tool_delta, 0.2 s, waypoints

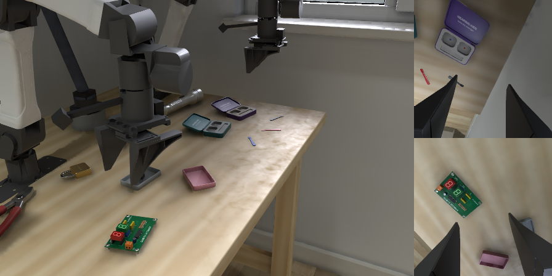R -159 342 606, -3 100 -5, -73 1 69, 75. L 131 309 1179, 1 100 -3, 36 2 93, 75. Camera 441, -1 42 91, 100 2 0

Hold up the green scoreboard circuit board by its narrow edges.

R503489509500501485500
